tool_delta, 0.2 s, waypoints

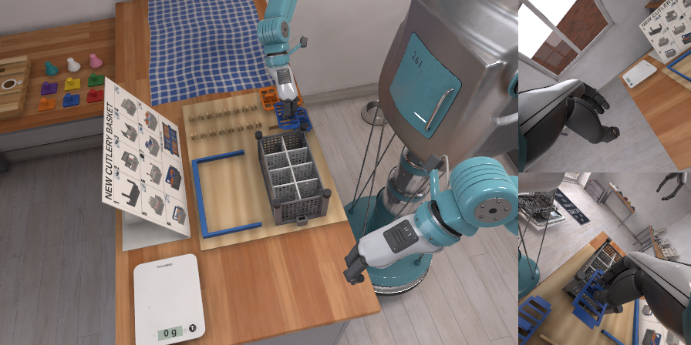R 40 848 786, -1 100 0, 20 0 -98, 6, tips 16 36 125, 22 57 125, 4 56 126. L 155 633 239, 0 100 0, 95 0 33, 40, tips 15 -19 124, 21 -74 125, 4 -74 125. Base. Camera 1027, -4 83 56, 100 5 0

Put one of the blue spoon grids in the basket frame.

R504551496500500500494t501516495i499491497m500494497 L500500500500500500499t500500500i500500500m500500500 B500500500
